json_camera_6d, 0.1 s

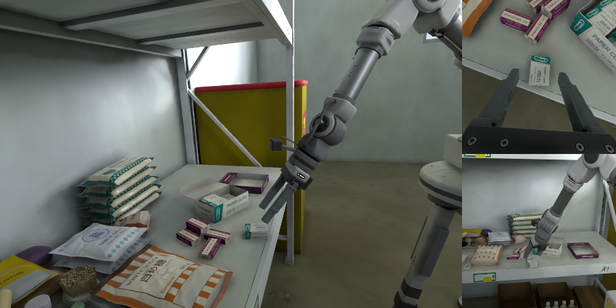R 86 140 629, -54 81 23, 2 -26 97, 60. Camera 876, -6 -96 -26
{"arm": {"position": [0.086, 0.140, 0.629], "rotation": [-0.838, -0.532, -0.121, 0.025, -0.259, 0.966], "gripper": 0.060}}

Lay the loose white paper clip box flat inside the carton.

{"arm": {"position": [0.085, 0.141, 0.629], "rotation": [-0.841, -0.528, -0.120, 0.025, -0.260, 0.965], "gripper": 0.060}}
